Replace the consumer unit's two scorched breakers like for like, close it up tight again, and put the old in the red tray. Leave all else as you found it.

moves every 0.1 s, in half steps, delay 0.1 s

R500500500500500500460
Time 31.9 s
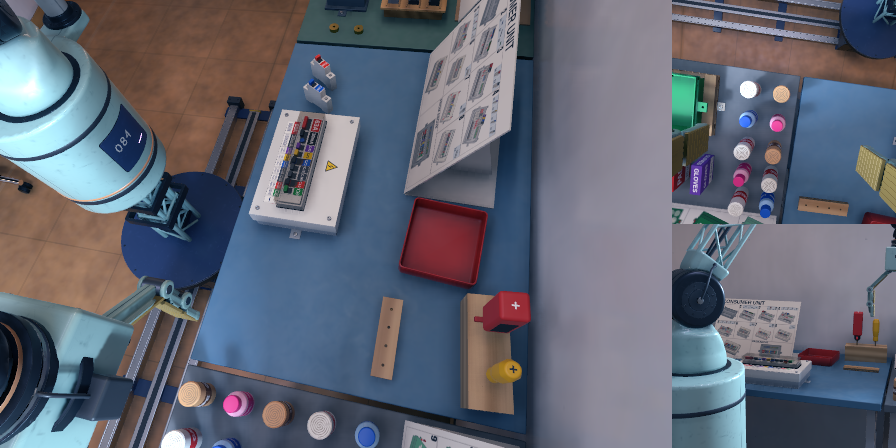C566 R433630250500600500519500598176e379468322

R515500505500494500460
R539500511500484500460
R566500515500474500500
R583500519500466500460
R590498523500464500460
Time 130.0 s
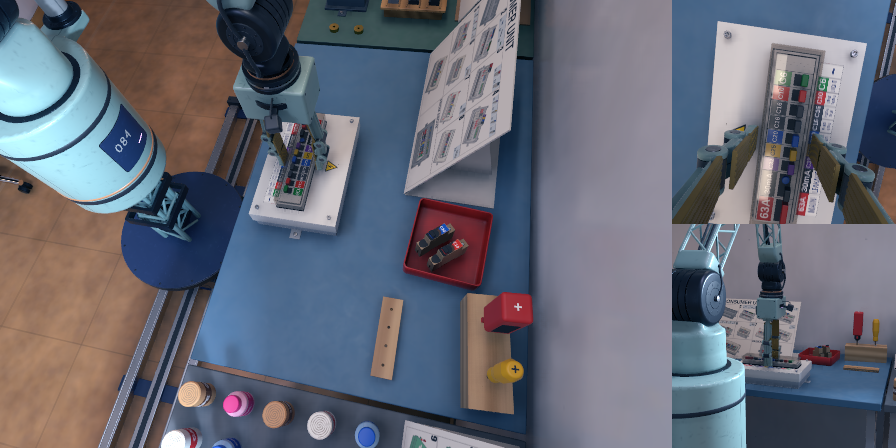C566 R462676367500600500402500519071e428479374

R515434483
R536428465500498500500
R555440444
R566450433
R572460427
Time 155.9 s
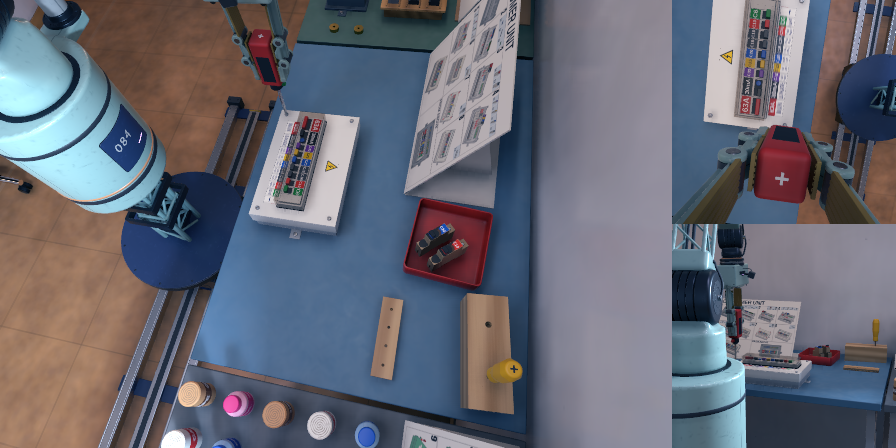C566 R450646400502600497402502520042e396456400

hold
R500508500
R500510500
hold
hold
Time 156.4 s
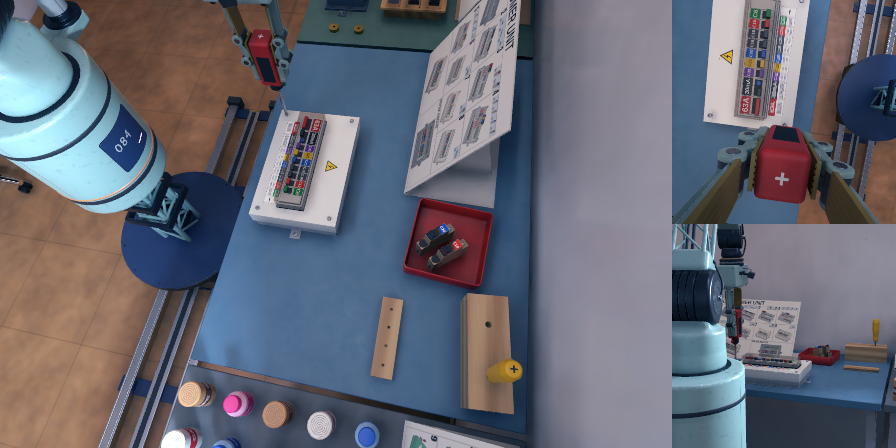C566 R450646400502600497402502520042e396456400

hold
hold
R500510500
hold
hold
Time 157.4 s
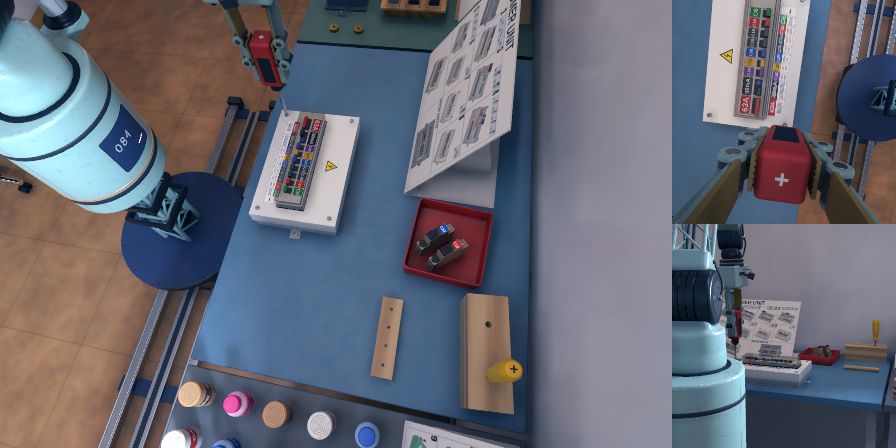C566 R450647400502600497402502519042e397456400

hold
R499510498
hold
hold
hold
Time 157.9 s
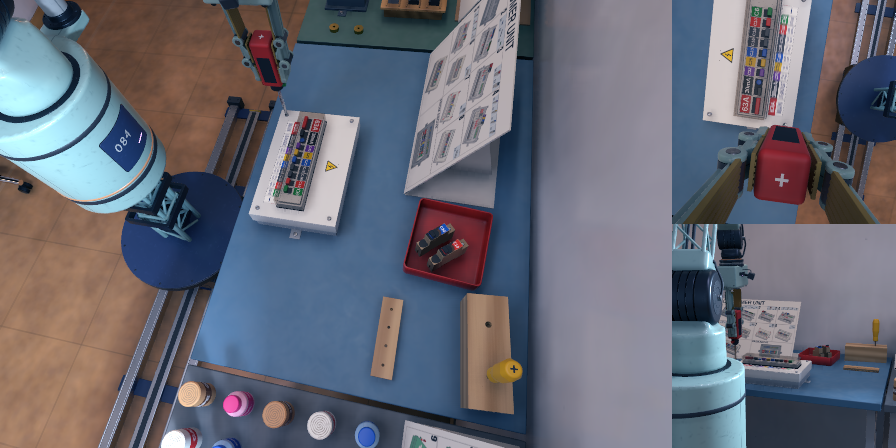C566 R450647400502600498402502518042e397456400

hold
hold
R500510500
hold
hold
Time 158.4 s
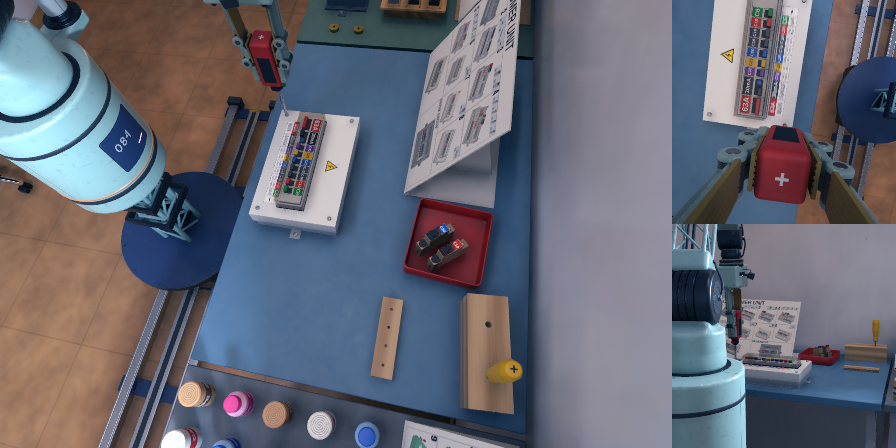C566 R450647400502600497402502518042e397456400

hold
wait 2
R500506500503502501500
R500502500501500502500
R499496498500500500500
R500488500
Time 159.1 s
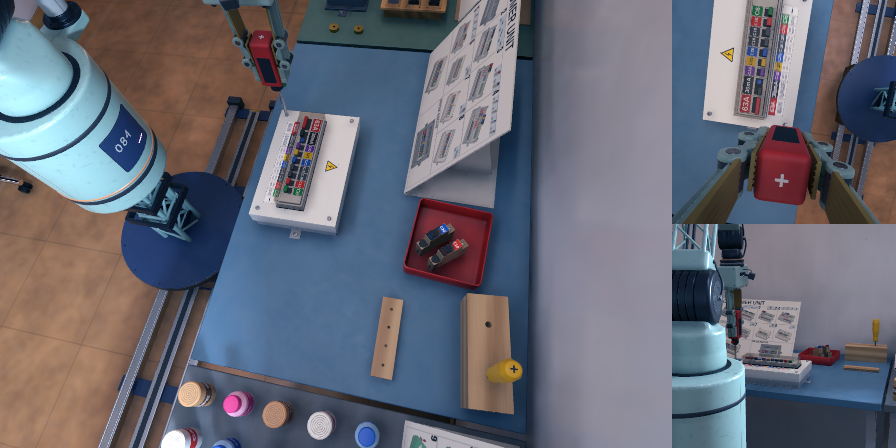C566 R450647400501600498402502517042e397456400

R504470500500500500500
R516452502
R546458503
R581482503
R604496498
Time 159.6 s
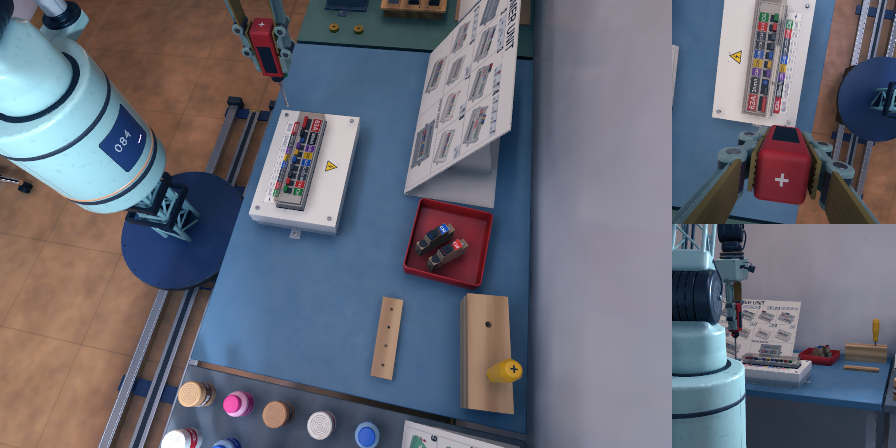C566 R457639401502600498402502518041e395455400

R608496490500502500500
R605498476
R596502467500502494500
R578504468500502494500
R556506474
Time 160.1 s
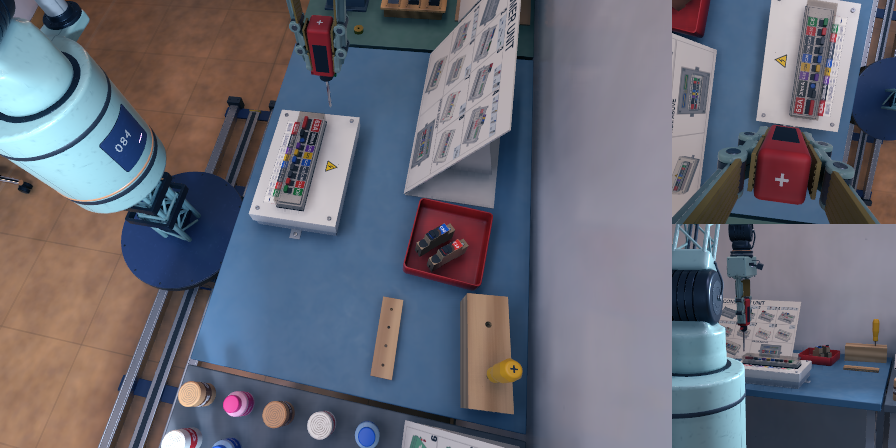C566 R483640395499600498402500519041e410464397

R531510486
R512510493
hold
R498500501
hold
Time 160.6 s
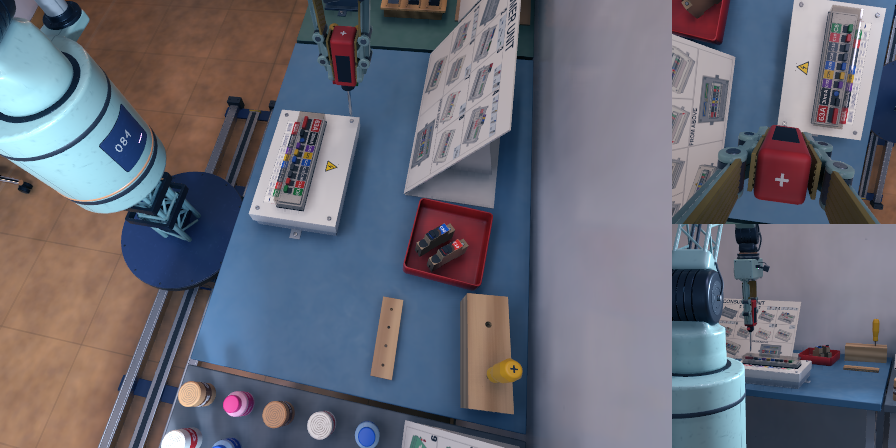C566 R489642393502600498402502519041e413465396

hold
R499508498
R499516498
R500520500
R498514501
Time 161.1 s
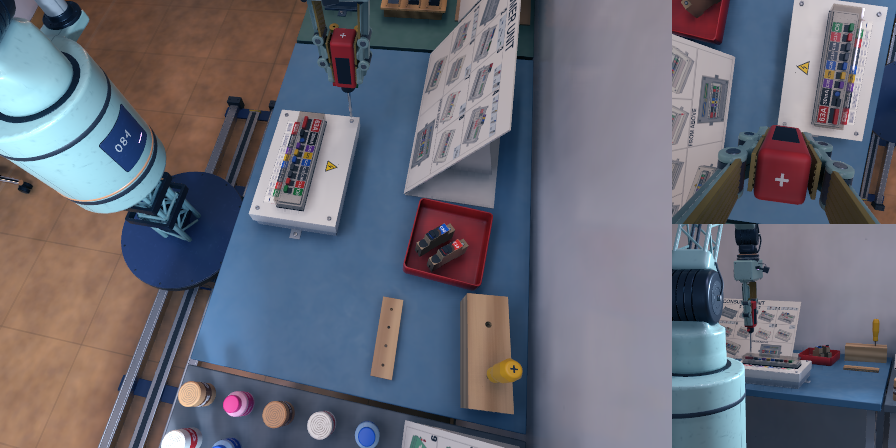C566 R489644393501600498402502519041e415467396

R498512501
R500510500
R500512500
hold
hold
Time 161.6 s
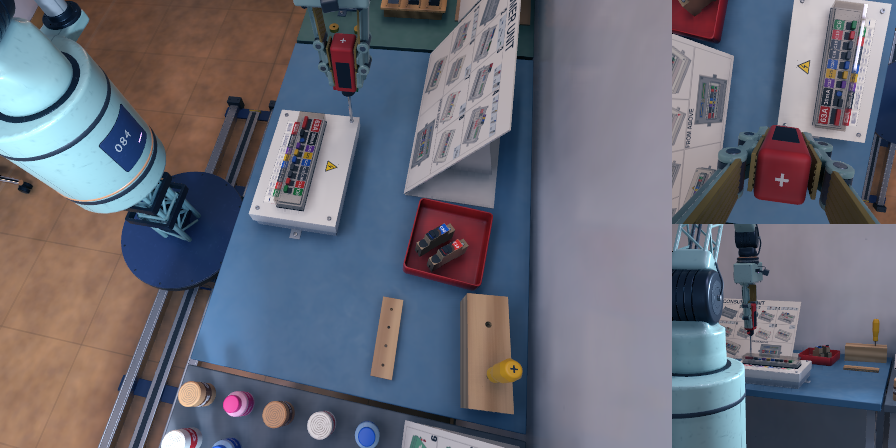C566 R489646393501600498402502519041e416467396

hold
R500512500
hold
hold
hold
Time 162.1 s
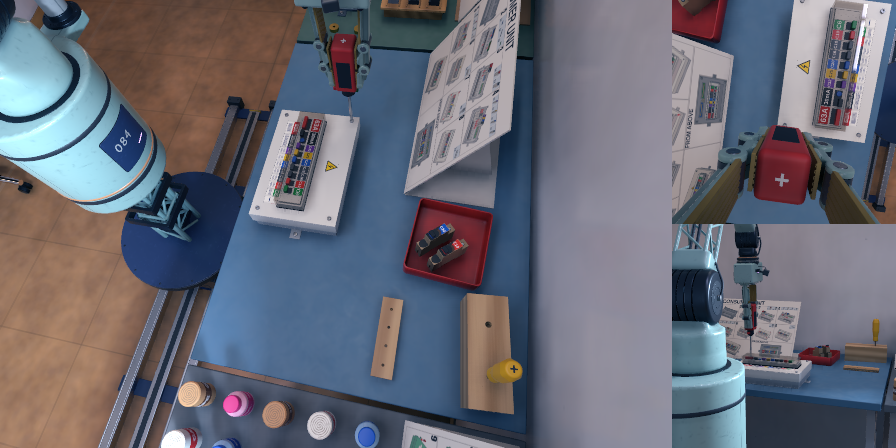C566 R489646393502600498402502519041e416467396

R500512500
hold
hold
hold
hold
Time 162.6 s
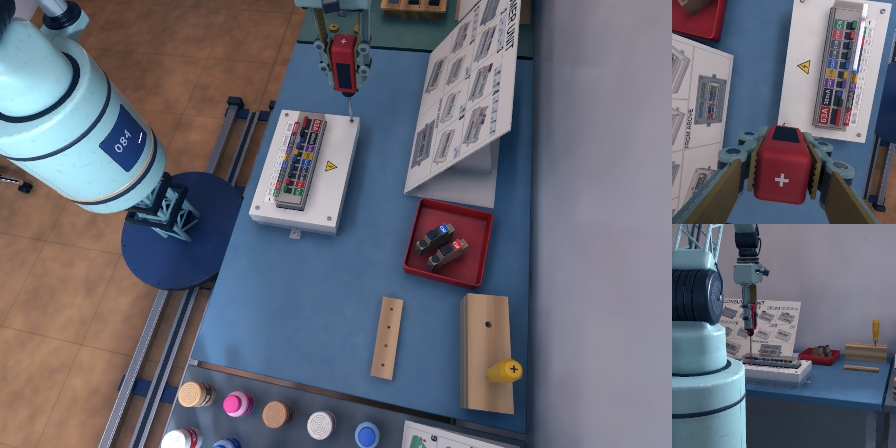C566 R489646393502600498402502519041e416468396

R500512500
hold
hold
hold
hold
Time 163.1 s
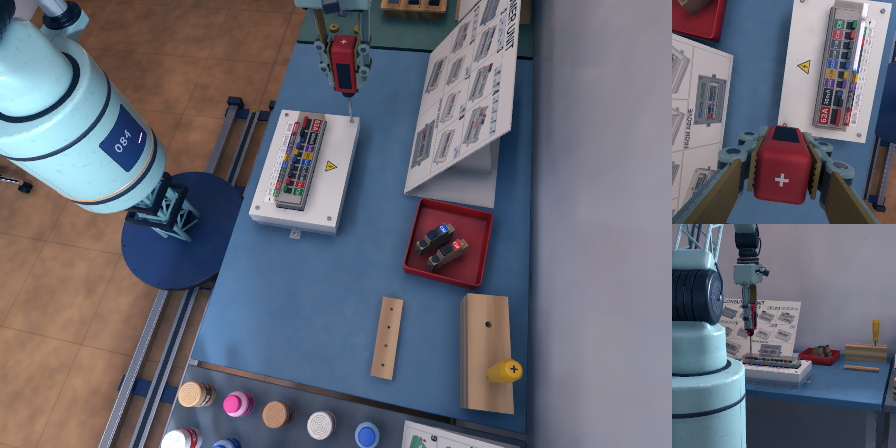C566 R489646393502600498402502519041e416468396

R498512501
hold
hold
hold
hold
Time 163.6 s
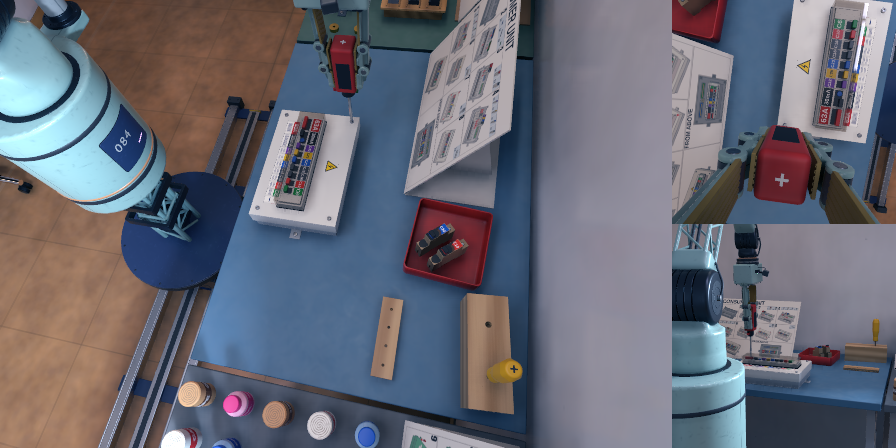C566 R489646393502600497402502519041e416468396

R500512500
hold
hold
hold
hold
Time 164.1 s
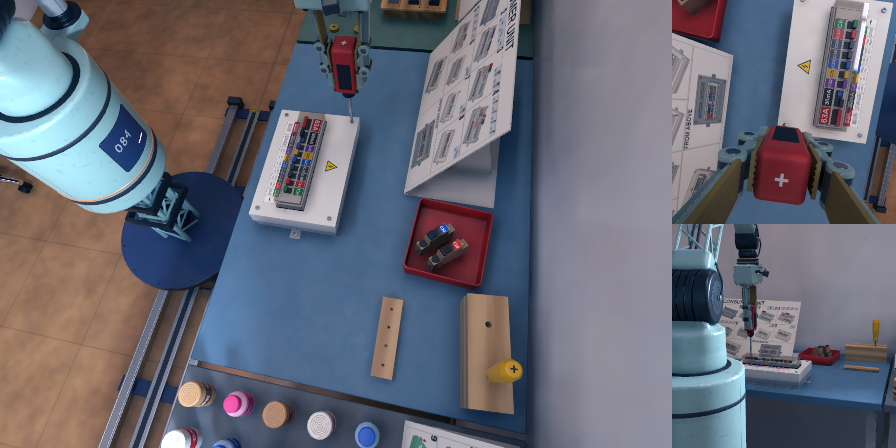C566 R489647393502600497402502519042e416468396

hold
hold
hold
R500512500
hold
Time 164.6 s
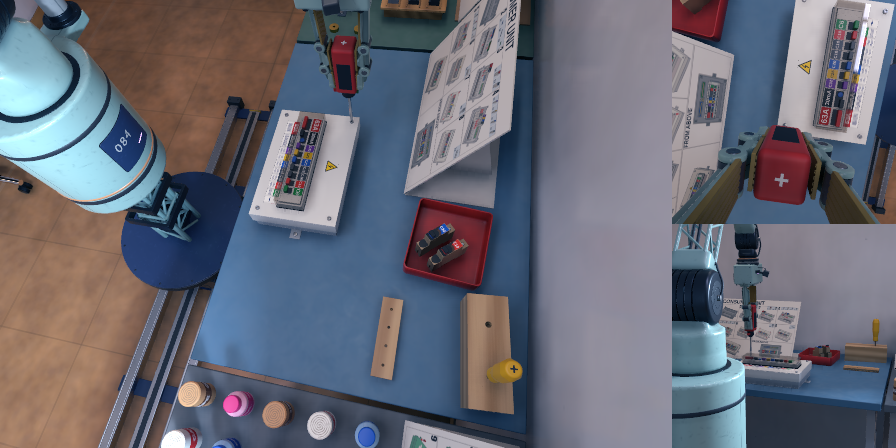C566 R489647393502600497402502518041e416468396

hold
R497514499
hold
hold
hold
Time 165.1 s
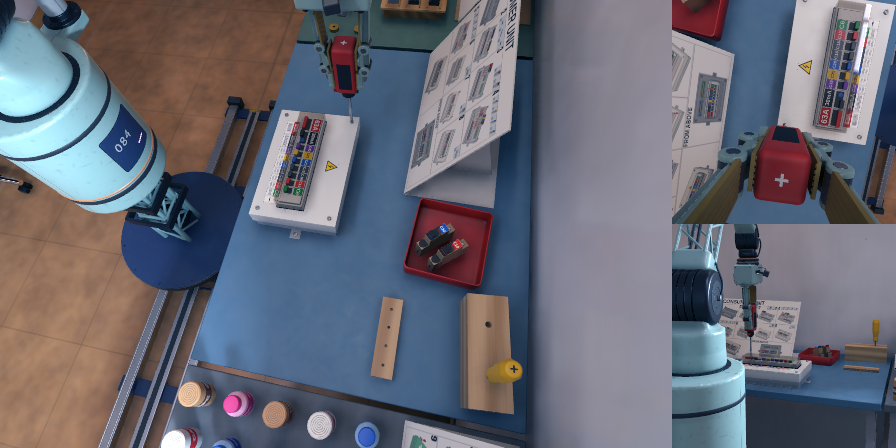C566 R489647393502600498402502517042e416468396

hold
R500508500501502502500
R500502500501500502500
R500496500
R500486500500500500500
R499458498
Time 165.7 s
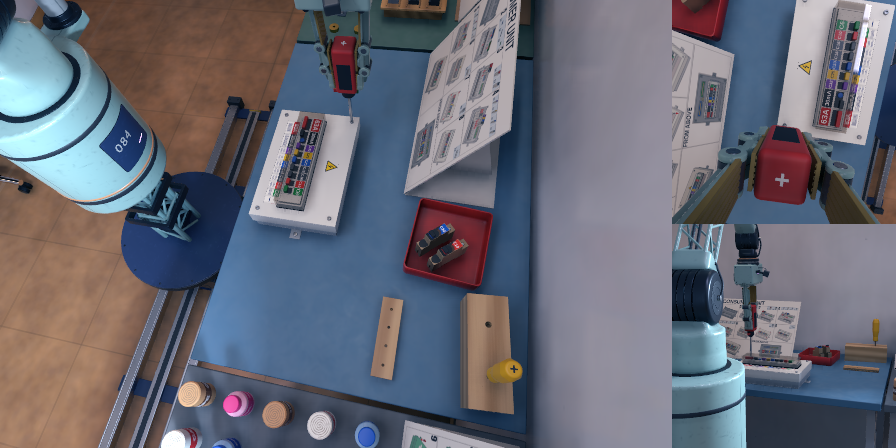C566 R489647393502600498402502517042e416468396

R503430492
R516428470
R535450441501498502500
R546472415
R550490403
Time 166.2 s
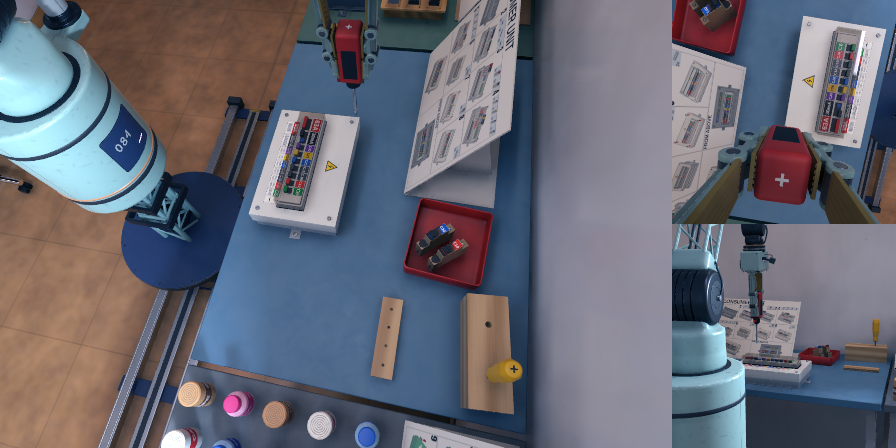C566 R494632382500600498401501516041e411464390

R553502400
R554500397497498497500
R555500399
R553500400
R553502400
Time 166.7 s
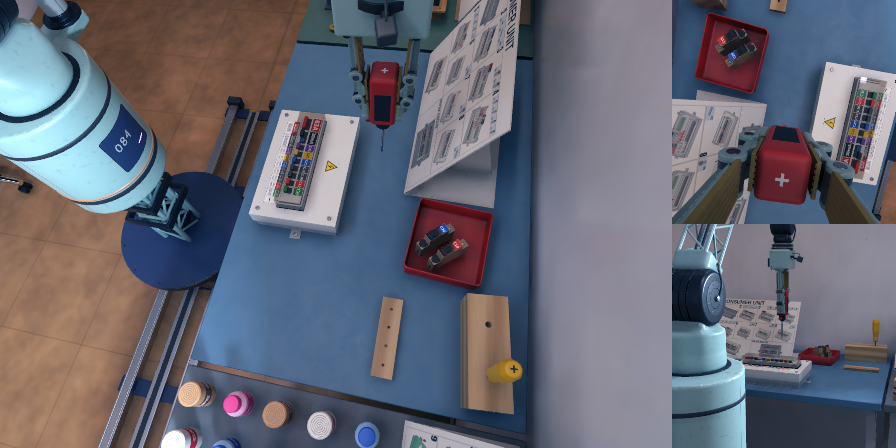C566 R508633356500600499401500515041e420472376

R552500398
R554500397497498497500
R553500400
R553500400
R553500400
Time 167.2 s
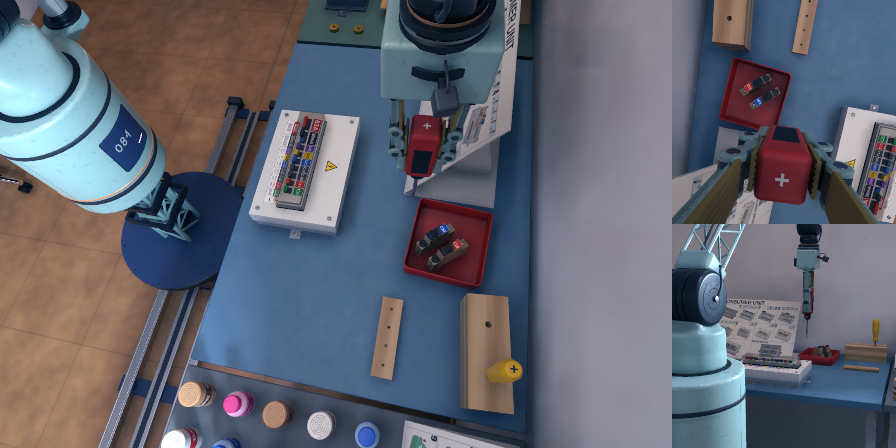C566 R520633332500600500401500514041e427480365

R553500400497498497500
R554500397
R554502397
R553500400
R553500400496498495500
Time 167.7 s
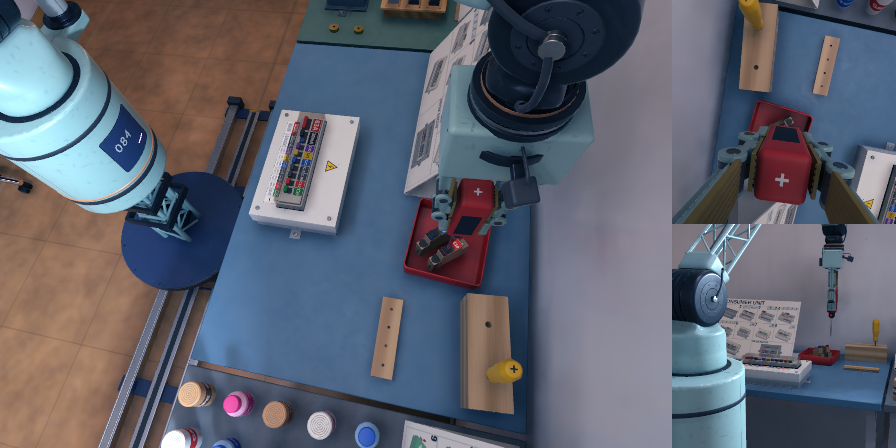C566 R535633303500600500401500514041e438497347

R553500400
R552504402
R549510412497500497500
R534524438
R520538464
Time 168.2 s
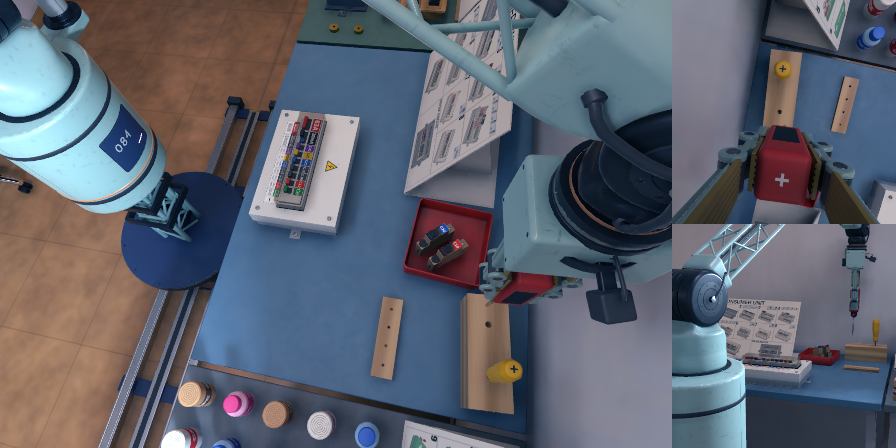C566 R547634281500600499401500512041e445513335

R508534488
R504520499
R499506503
hold
hold
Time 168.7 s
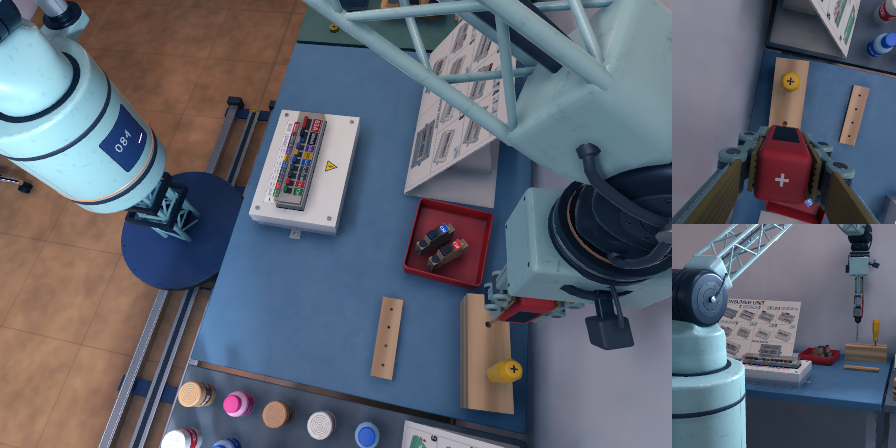C566 R548640278502600498401502512041e447518333

hold
R500512500
R500530500
R500544500
R500548500
R500556500
